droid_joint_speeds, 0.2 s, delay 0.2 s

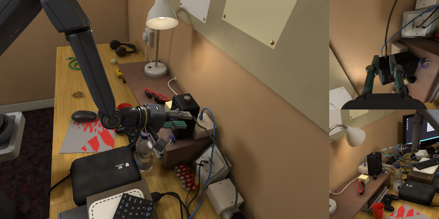R joints 3 42 -20 125 -24 -62 -71, 638 -107 263, 95 1 -33, -33 1 -95, 26. Camera 396 -472 678, 32 68 -66, 93 -36 9

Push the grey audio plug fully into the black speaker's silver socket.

[0.19, -0.54, 0.16, -0.18, -1.08, 1.12, 0.86, 0.53]
